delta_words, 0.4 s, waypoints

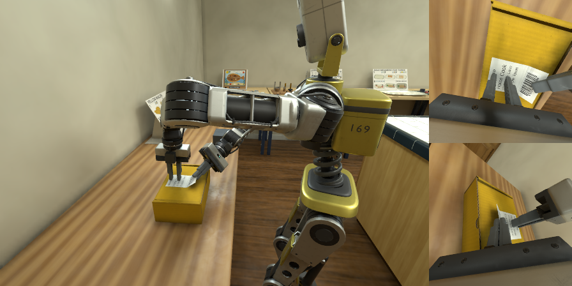R -70 414 654, -64 41 -65, -57 -82 5, 0. L -147 415 651, -2 100 0, 100 2 -9, 18. Base. Camera 517, 0 40 92, 100 1 0

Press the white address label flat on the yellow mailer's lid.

R right 1 up 5 near 1 open 12 L down 12 tipaway 0 B500500500
